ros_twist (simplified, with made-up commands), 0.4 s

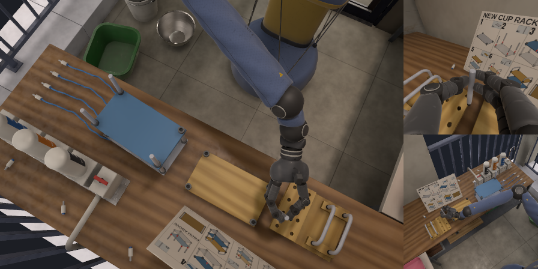R 999 293 172, 78 39 -50, 45 -89 0, 6, tips 0 -14 175, 15 15 178, -15 16 178. Base. Camera 1143 88 1112, -25 -14 -96, -48 88 0

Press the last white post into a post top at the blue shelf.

twist: {linear: {x: -0.049, y: -0.215, z: 0.071}, angular: {x: -0.16, y: 0.34, z: -0.17}}
gripper: {position: 0.000}
thumb: {thumb_x: 0.000, thumb_y: 0.000, thumb_z: 0.000}
index: {index_x: 0.000, index_y: 0.000, index_z: 0.000}
middle: {middle_x: 0.000, middle_y: 0.000, middle_z: 0.000}
cmd_vel: {linear: {x: 0.000, y: 0.000}, angular: {z: 0.000}}
